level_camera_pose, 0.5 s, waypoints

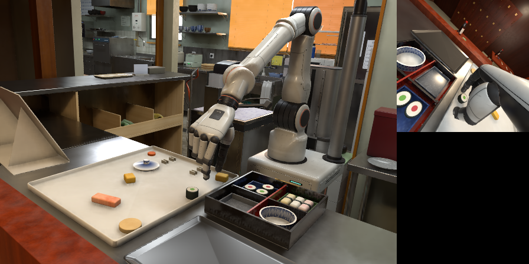R 63 387 920, -6 100 2, -54 -1 -84, 30, tips 21 31 177, 22 102 178, 9 62 105, -14 57 94, -30 55 84. Base. Camera 1407, 1 28 96, 100 -5 0
R516597480494600502446499416030t500500500i500500500m500500500r500500500l500500500 B500500500

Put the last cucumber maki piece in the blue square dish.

R499601479490598515419500441030
